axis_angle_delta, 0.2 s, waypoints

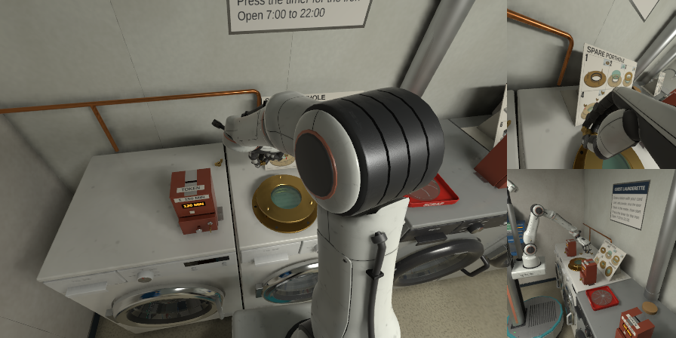R 653 56 975, 16 4 -99, 67 -74 8, 9, tips 21 48 177, 34 78 178, 9 78 178, -15 61 80, -31 59 72. Base. Head -6 46. Camera 22 149 1587, 69 -7 -72, -10 -99 0

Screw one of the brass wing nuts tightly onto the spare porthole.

position: -1.8 -4.5 -0.4; rotation: -0.05 0.70 -0.71 9.1; gripper: 0.0; thumb: 0.1 1.3 -0.4; index: -0.2 -0.7 -0.2; middle: 0.0 -0.6 -0.3; ring: 0.0 0.0 0.0; little: 0.1 0.0 0.0
base: 0.0 0.0 0.0
